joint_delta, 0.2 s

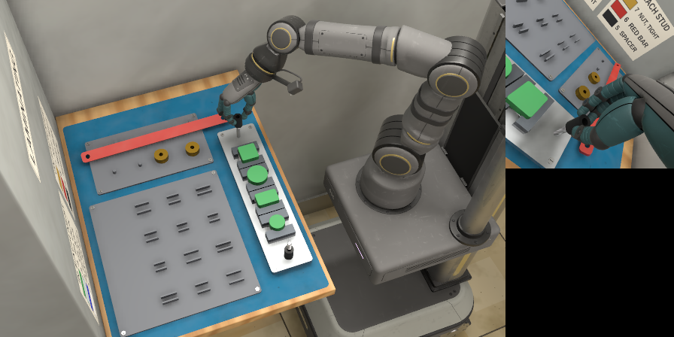R joints 40 -18 0 120 30 52 -53, 366 -154 900, 0 0 -100, 100 0 0, 11, tips 13 27 104, 20 51 105, 5 51 106. Torso joints 338. Base. Camera 614 655 1980, -18 -52 -83, -94 33 0

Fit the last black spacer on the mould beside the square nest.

R493505494537515463475489t500508498i499497499m500494498 B500500500
